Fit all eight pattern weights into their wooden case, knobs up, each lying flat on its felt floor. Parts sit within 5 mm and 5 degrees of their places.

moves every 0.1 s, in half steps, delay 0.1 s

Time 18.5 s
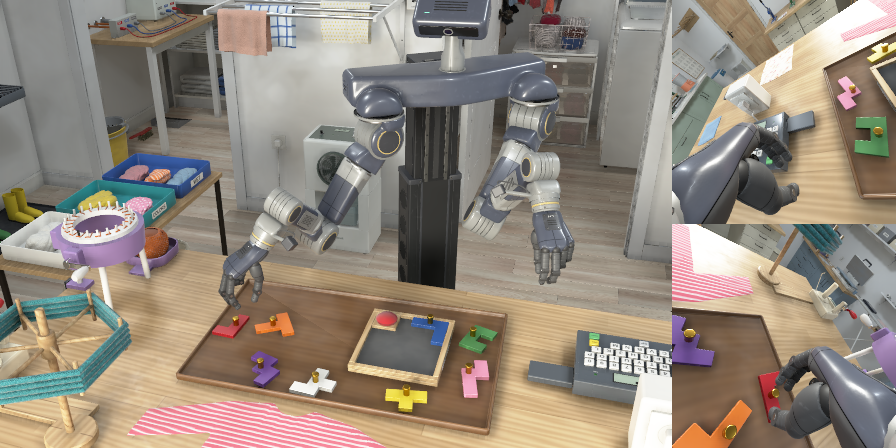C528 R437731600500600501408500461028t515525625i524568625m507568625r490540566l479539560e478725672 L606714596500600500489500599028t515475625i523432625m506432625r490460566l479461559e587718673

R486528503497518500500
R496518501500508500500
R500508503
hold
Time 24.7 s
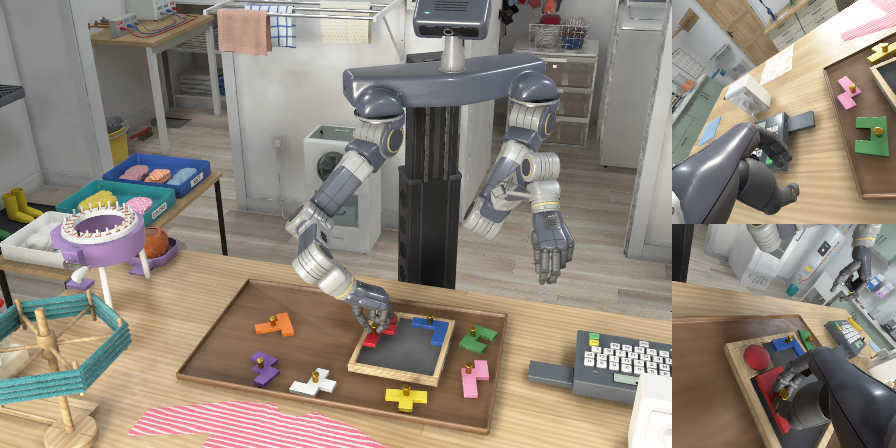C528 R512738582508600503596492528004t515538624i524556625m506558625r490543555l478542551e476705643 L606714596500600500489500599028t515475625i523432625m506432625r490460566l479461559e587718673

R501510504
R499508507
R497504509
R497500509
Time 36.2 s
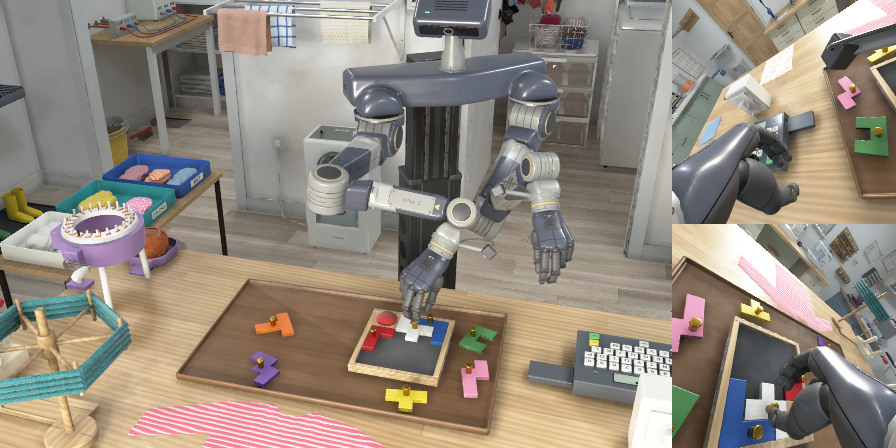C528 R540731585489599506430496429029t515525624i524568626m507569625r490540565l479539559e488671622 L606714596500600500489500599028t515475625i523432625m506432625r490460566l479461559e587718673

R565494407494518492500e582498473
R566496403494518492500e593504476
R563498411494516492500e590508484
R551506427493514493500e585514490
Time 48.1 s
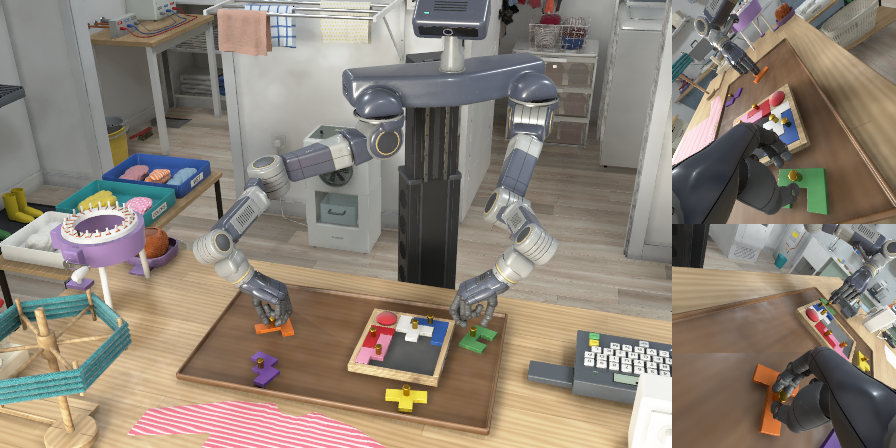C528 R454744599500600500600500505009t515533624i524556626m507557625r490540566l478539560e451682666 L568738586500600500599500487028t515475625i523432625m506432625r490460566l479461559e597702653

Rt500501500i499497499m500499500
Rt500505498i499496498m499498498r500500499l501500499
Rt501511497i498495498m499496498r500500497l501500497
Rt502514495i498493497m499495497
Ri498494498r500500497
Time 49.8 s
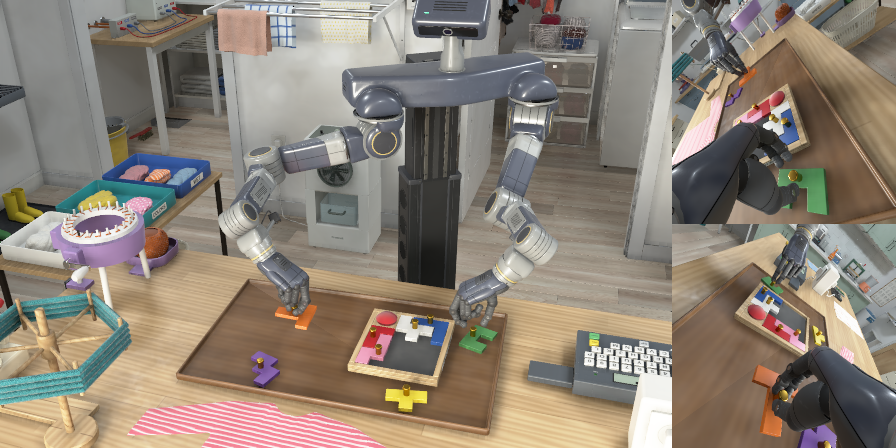C528 R470731591501600499587499450004t515536624i524554625m506555625r490541557l478540552e447680677 L568738586500600500599500487028t515475625i523432625m506432625r490460566l479461559e597702653

R587496462494572497500e494470506
R579496465494564497500e495452485
R570496470496556499500e498446470
R565496473496550499500e503458459
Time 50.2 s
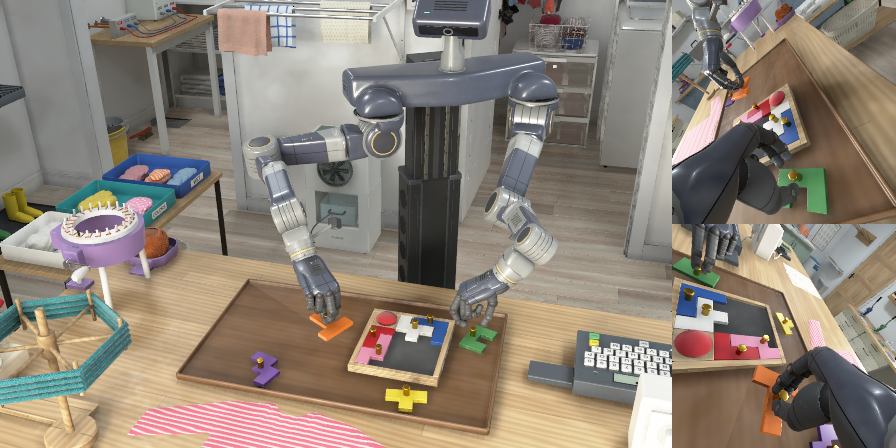C528 R488731582501600497551496414004t515536624i524554625m506555625r490543556l478541551e446674679 L568738586500600500599500487028t515475625i523432625m506432625r490460566l479461559e597702653

R565498473496550499500e512500447
R567498470496552499500e520546439
R570494468496556499500e533580429
R571494466496562499500e551580410
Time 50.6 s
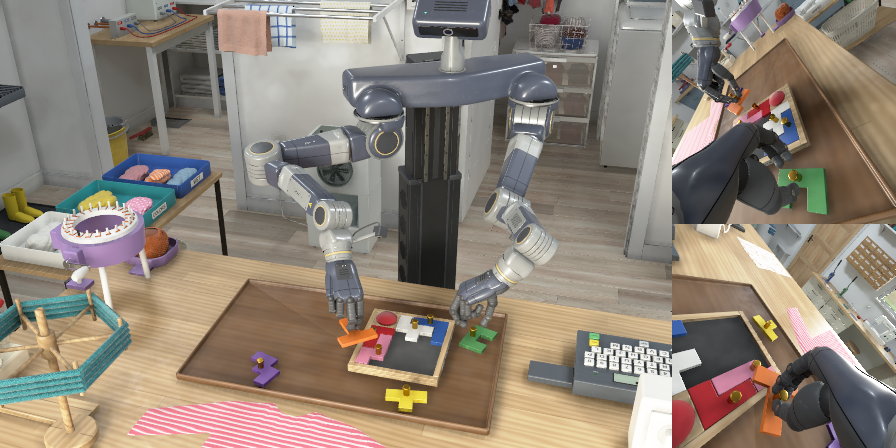C528 R502731576500600494515494401004t515536624i524554625m506555625r490543556l478541551e448674669 L568738586500600500599500487028t515475625i523432625m506432625r490460566l479461559e597703653

R576496465497568500500e569556388
R574498466496568501500e584532381
R559504473494558503500e580518402
R541514484497544503500e565514432
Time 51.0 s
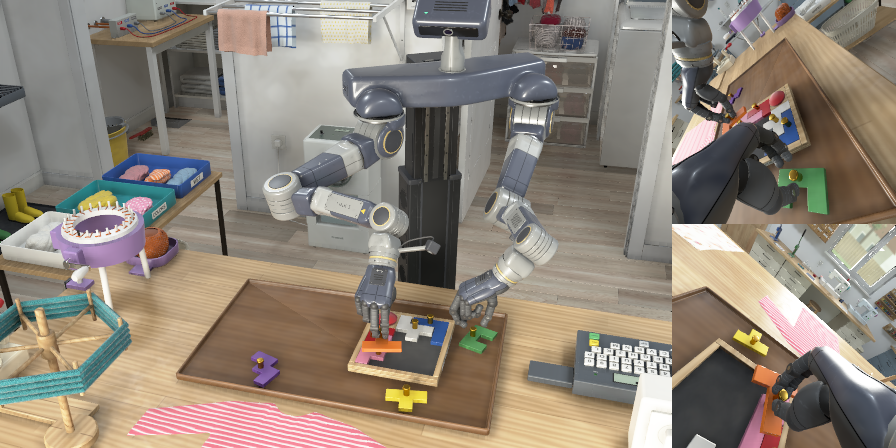C528 R518731568497600492468492406004t515536624i524554625m506555625r490543556l478541551e462686647 L568738586500600500599500487028t515475625i523432625m506432625r490460566l479461559e597702653

R521526493499526501500e540514464
R508530500499512501500e522514485
R503518503
hold
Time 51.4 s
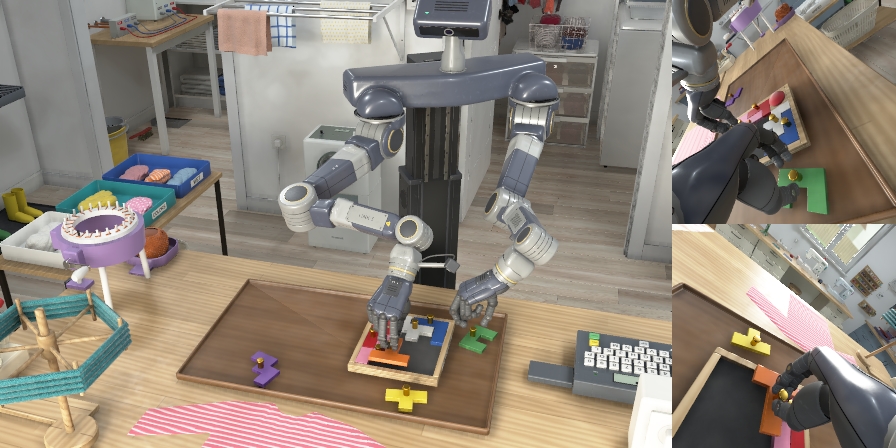C528 R522737566495600492452490413004t515536624i524554625m506555625r490543556l478541551e471690638 L568738586500600500599500487028t515475625i523432625m506432625r490460566l479461559e597703653

R501496501
hold
L503502503t500493500i500504500m500504500
R501498504497498503500 L500512503
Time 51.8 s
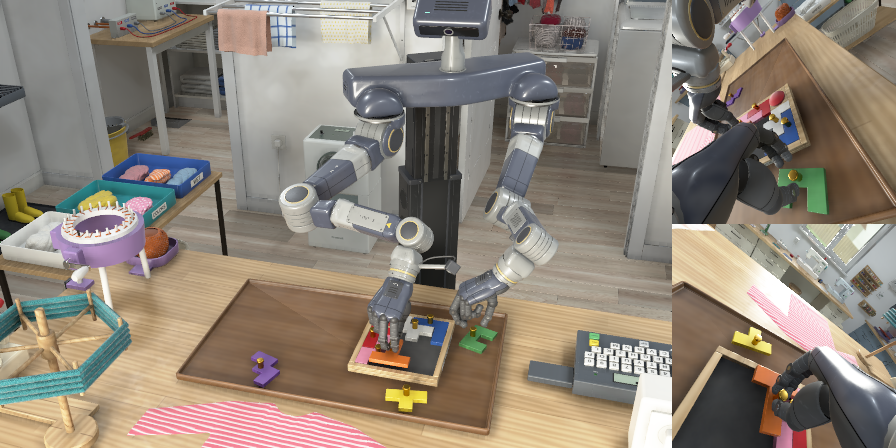C528 R522737566494600492452490413004t515536624i524554625m506555625r490543556l478541551e472690637 L568738586500600500599500487028t515475625i523432625m506432625r490460566l479461559e597702653

R501500504496496504500 L499522501t500493500i500504500m500505500
R501502504 L500526503t500494500i500504500m500505500
R501504504 L501524504t500495500i500504500m500505500
R503508503 Lt500500499i500504500m500505500
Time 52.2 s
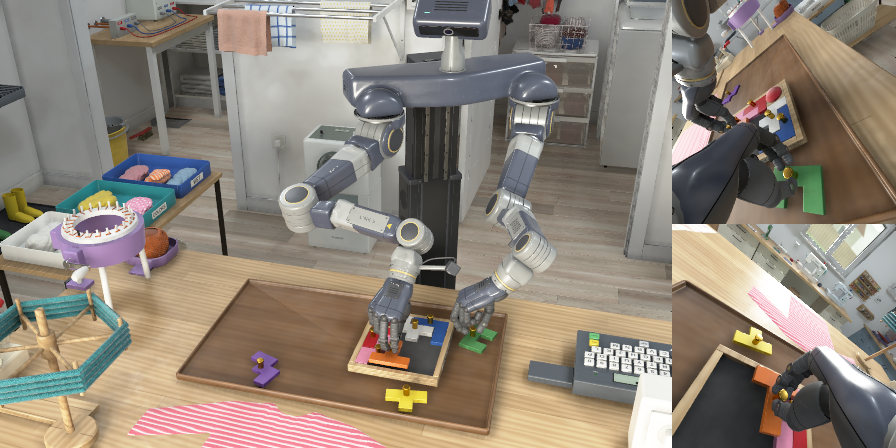C528 R522738566493599490454488412004t515536624i524554625m506555625r490543556l478541551e472690638 L568743586500600500599500487015t515467625i523437625m506438625r490460566l479461559e597703654

R501510501 Li500504500m501505500
R497508503 L501498501t500502500i500504500m501505500
R494502503500502500500 Li500505500m500505500
R494498503 Lt500501500i500505500m499500500
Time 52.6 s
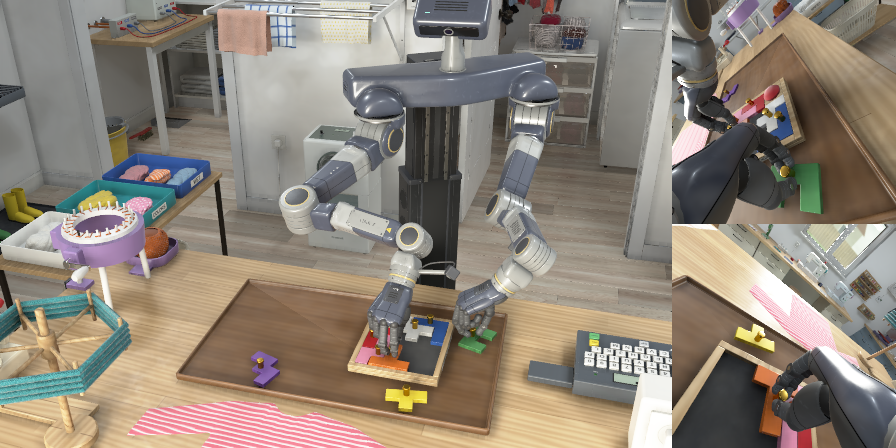C528 R521741566493599491454488412004t515535624i524554625m506555625r490543556l478541551e472692638 L568744586500600500599500487010t515468624i523442625m507443626r490460566l479461559e597704654

Li500505500m500499500
R499498501 Lt500497499i500501499m500501499
Lt501493499i500502499m500504499r500500499l500500499
Lt501492499r500500497l501500497
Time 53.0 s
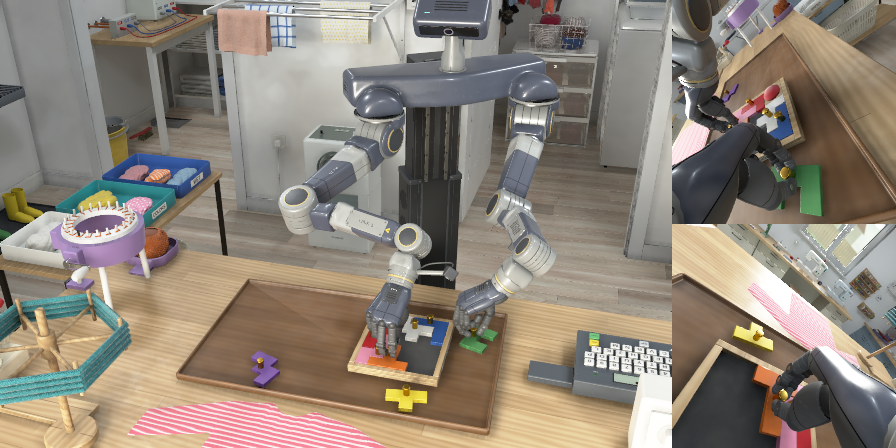C528 R521741566493599491453489412004t515535624i524554625m506555625r490543556l478541551e471692639 L568744586500600500599500487008t515468624i524445625m506444625r490460566l479461559e598704654

hold
Lt501493498i499504498m500504498r500500497
Lt501493498r500500497l500500498
R501500501t501508498i499496499m500496498 L501494504t501492498l500500498
Rt500502500i500499500m500499500 L501478504r500500497l501499498
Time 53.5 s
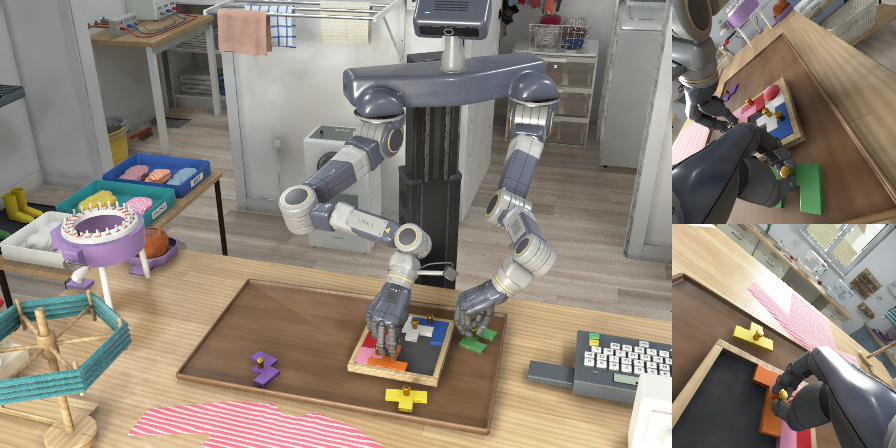C528 R521741566493599491453489412004t515535624i524554625m506555625r490543556l478541551e471692639 L568744586500600500599500487005t515465624i524445625m506446625r490460562l479461556e598704654

Rt500499500i500501500m500501500 L500462503t501491497i499505498m500505498r500500497l501499498
Rt500497500i500502500m500503500 L499456501t501490497l500499498
Rt500496500i500504500m500504500 L500458503t501489496i498506498m499506497r500499497l500500498
Rt500495500i500507500m500507500r500500501l500500501 L503462503l500499498
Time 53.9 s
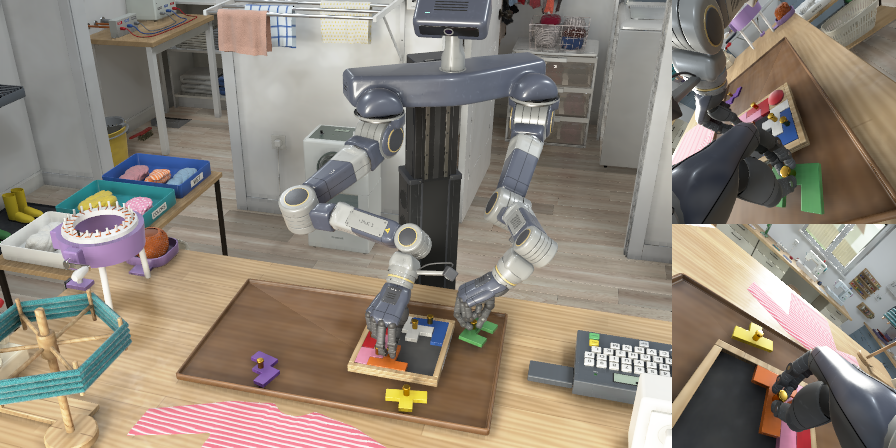C528 R521741566493599491453488412007t515534624i524555626m506557625r490543556l478541551e471692639 L568738586500600500599500487005t515465624i524445625m507446625r490460559l479460553e597702653

R501494504t500488500i500512500m500511500r500500503l500500503 L500468503500496500500
R501476504t500487500m500509500r500499503l500499503 L496476501500486500500t500490497r500499499l500499499
R497458503500504500500t500492500r500498507l501498506e498478490 L487482502500472500500
R486454503500512500500t500501500r500499504l501499503e500474489 L476488499497454500500e468524530
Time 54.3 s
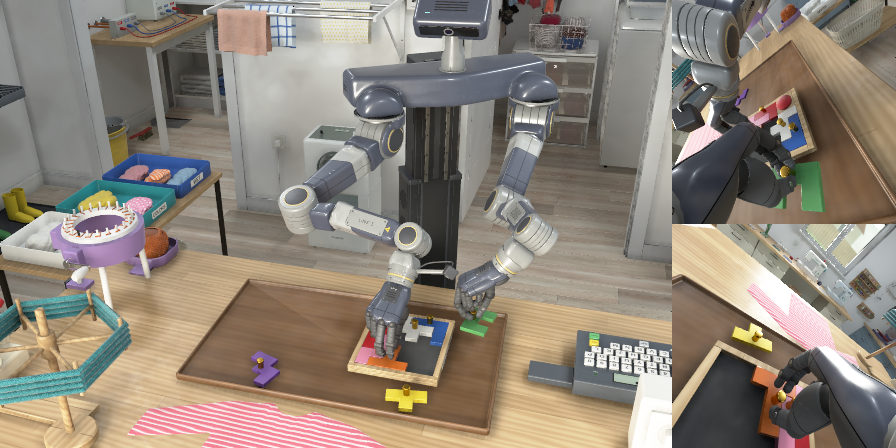C528 R521739566493599491453488412027t515524624i524566626m506567625r490542558l478541553e471691639 L567732586500600500600500492004t515465624i523444625m506446625r490459557l479459552e596701653

R469460501501522499500r500500504l500500503 L465494496497440500500m500505498r499499499l500499499e460530542
R443472498503534497500r500500502l500500502 L455496492497432500500e461530546
R419484494503544497500r500500502 L449496490497428500500e463526547
R398494493503550497500r500500502 L449496490496426499500e461520546
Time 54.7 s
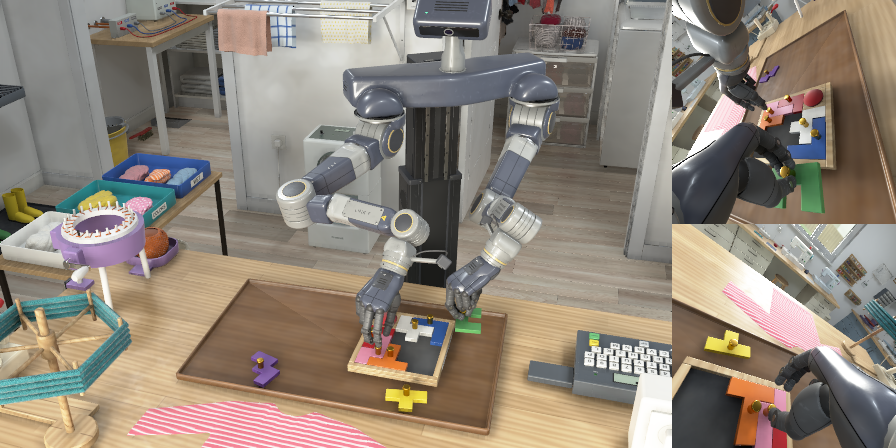C528 R513731565493599493439490421029t515524624i524568626m506568625r490541563l478540557e470687638 L560731584500600498594500534004t515465624i523445625m506446625r490458556l478458551e588708661

R382498492503554497500r500500502l501500501 L449498490496426499500
R378498494501556496500r500499501 L447498491497426497500
R378498494501556496500r500499501e493492504 L447494491497426497500
R380498492501556496500l500500501e497486497 L447494488497424497500
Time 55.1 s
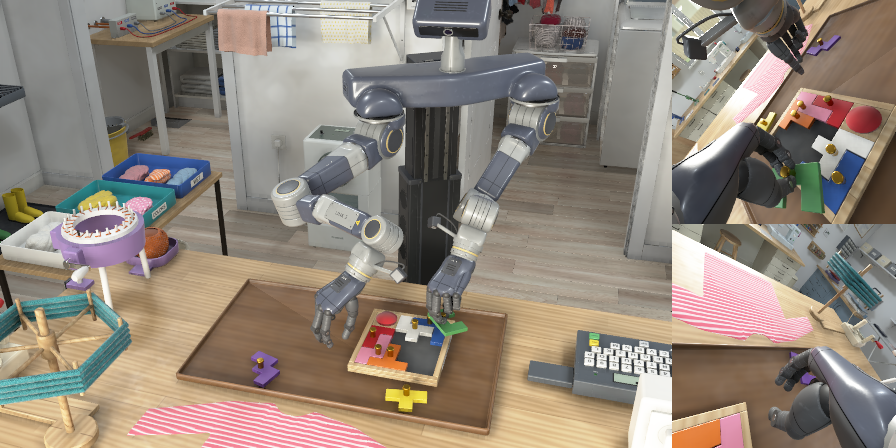C528 R488731563494600498413494451029t515525624i524568626m506568625r490541566l479539559e467687641 L548731581503600497562500578004t515465624i523445625m506446625r490458556l478458551e580711670

R384496494500554494500e503488491 L449496490499426499500
R394496495499550496500e507488487 L453496491499432499500
R407502496500546497500e514488483 L460498492497438497500
R431518497499536499500e519496477 L472504495499448499500
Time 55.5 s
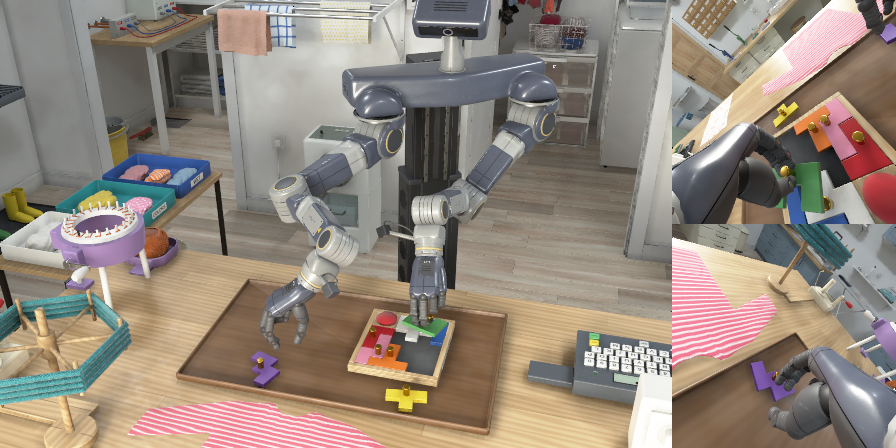C528 R463731561498600500401498490029t515525624i524568626m506568625r490540566l479539560e467685640 L537731578506600499513501599004t515465624i523445625m506446625r490458556l478458551e573704672

R453530499499528499500 L482514496499462499500
R477530500500516500500 L493526499499476499500
R492520503499508501500 L500530503499488501500
R499508504 L501516504
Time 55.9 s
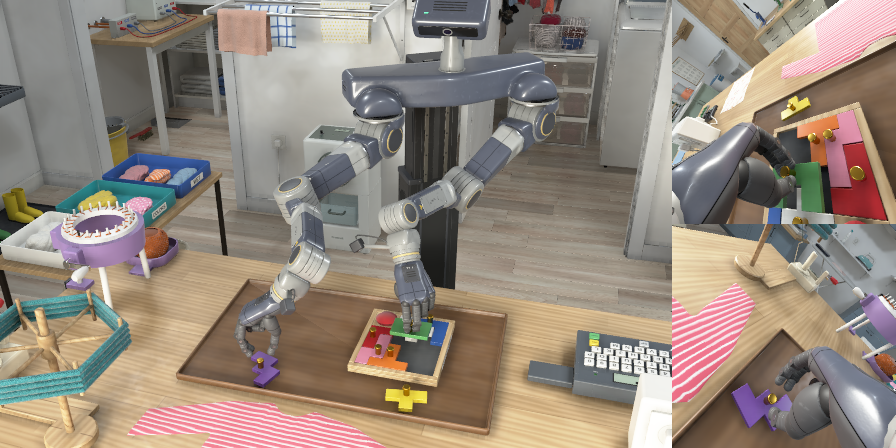C528 R451736561500600501401500512029t515525624i524568626m506568625r490540566l479539560e471685636 L532735577508600500483502599004t515465624i523445625m506446625r490458556l478458551e570694667

hold
R501498504
hold
hold
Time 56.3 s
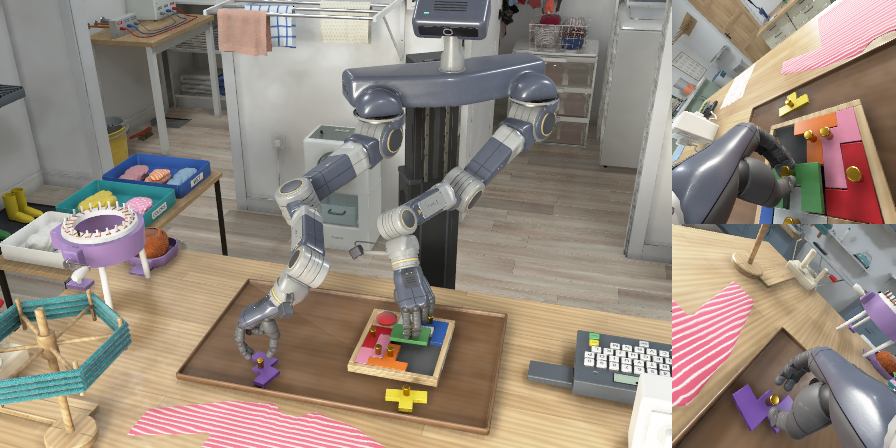C528 R451738561500600500401500513029t515525624i524568626m506568625r490540566l479539560e471685637 L531737577507600499481502598004t515465624i523445625m506446625r490458556l478458551e571695667

Lt499489496i499505498m500505497r500499500
L504496504
hold
L504496504
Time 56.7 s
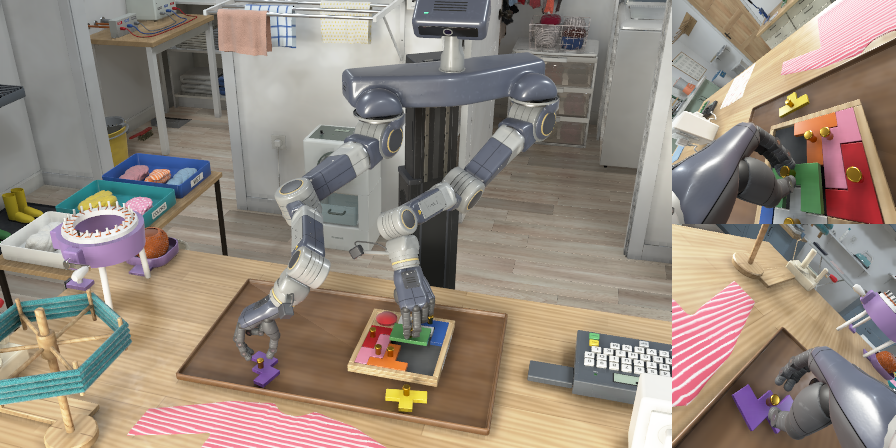C528 R451738561500600500401500513029t515525624i524568626m506568625r490540566l479539560e471686636 L532737577507600499481502598004t514465624i523445625m506446625r490458556l478458551e571695667

hold
hold
R503508503t500501500i500496500m500498500 L503498503500498500500
R504520504t500505500i500493500m500495500 L501500504499494499500
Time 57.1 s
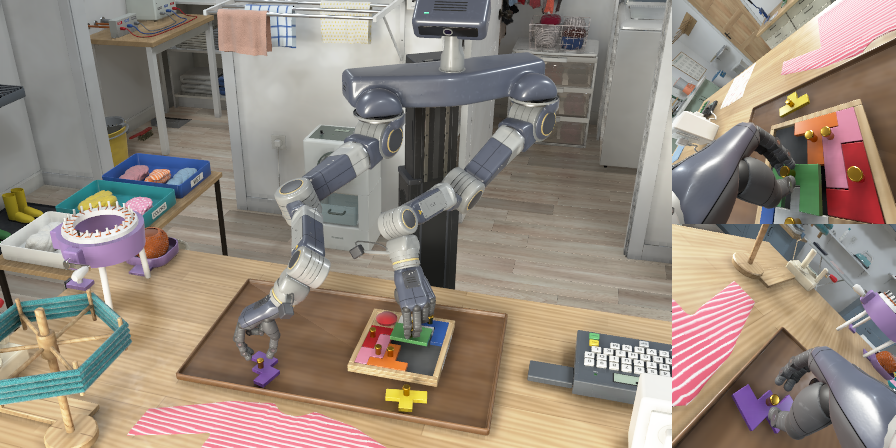C528 R451738561500600500401500513029t515525624i524568626m506568625r490540566l479539560e471686636 L532737577507600499481502598004t514465624i523445625m506446625r490457556l478458551e571695667

R504526504m500495500 L501502504
R503522503t500505500i500493499m500495500 L501504504
R500512503t500504500i500493499m500494500 L503508503
R501502504t500504500i500494500m500495500 L504510504
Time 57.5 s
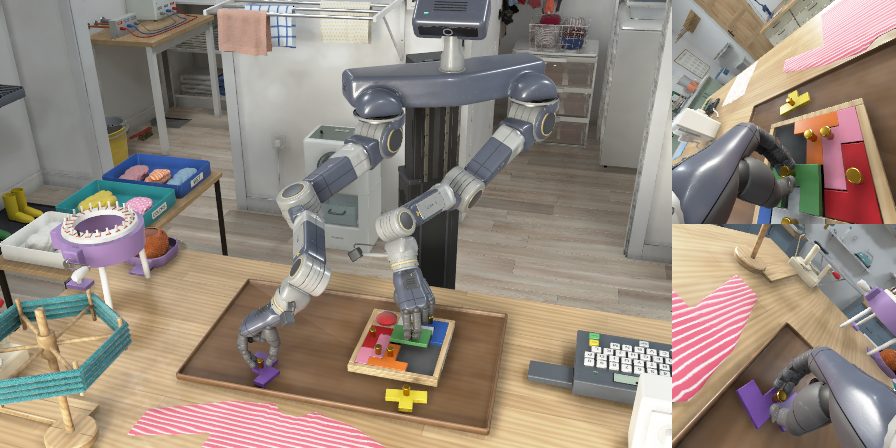C528 R451743561500600500401500513018t515529624i524561626m506563625r490540566l479539560e472688636 L532738577508600499479503598004t514465624i523445625m506446625r490457556l478458551e571694667

Rt500504500i500495500m500494500 L502506507
Rt500504500i500495500m500494500 L500502508
Rt500504500i499494500m500494500 L500498508
Rt500501499i499499499m500498499 L502498507
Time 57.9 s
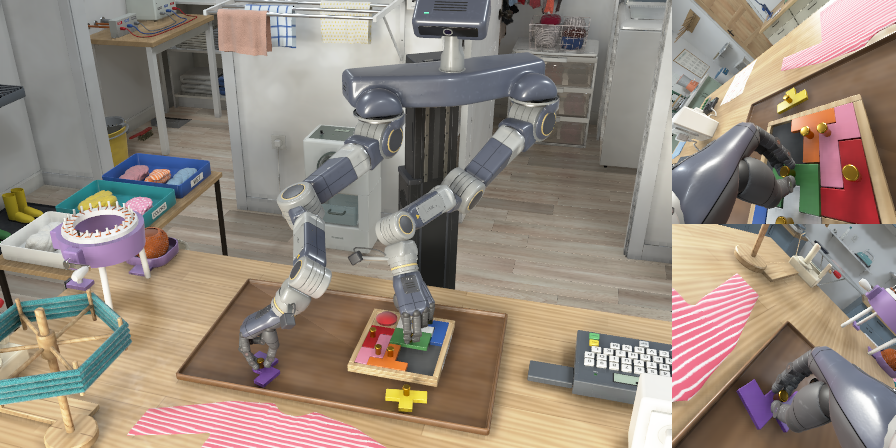C528 R451744561500600500401500513008t515534624i524555626m507557626r490540566l479539560e472688637 L532741577508600499479503598004t514464624i523445625m506446625r490457556l478458551e571695667

Rt500506498i499498498m500498498r500500499l500500499 Lt501490497m500507497
Rt501511496i499496497m499496497r500500497l501500497 L503500506
Rt501513496i499495498m499495497
Rr500500497
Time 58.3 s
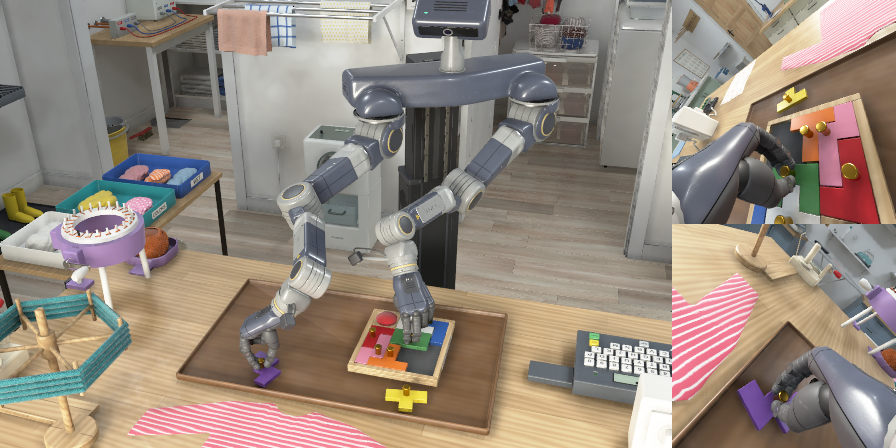C528 R451744561500600500401500513005t515534624i524553625m506556625r490540565l479539559e472688637 L532741578508600499479503598004t514464624i523444625m506446625r490457556l478458551e571696668

Rr500500497l501500498
Rm500494497l500500498
Rt501510497r500500497l500500498
Rr500500497l500500498
